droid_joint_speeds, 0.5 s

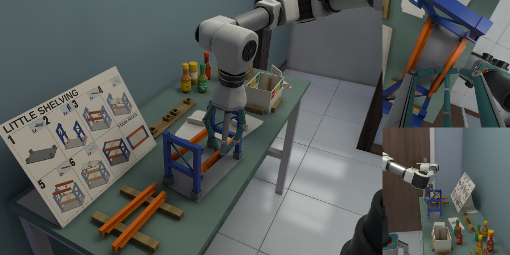R joints 74 35 -87 112 -112 87 83, 425 -43 96, 7 0 -100, -99 10 -7, 6, tips 0 -12 200, 5 6 198, -6 6 198. Torso joints 308. Base. Camera 125 614 636, 43 -72 -55, -86 -51 0

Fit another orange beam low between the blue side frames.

[-0.02, 0.00, -0.01, -0.02, -0.03, -0.02, -0.01, 1.00, 0.000, 0.000, 0.000, 0.000, 0.000, 0.000, 0.000, 0.000, 0.000, 0.000, 0.000, 0.000, 0.000]
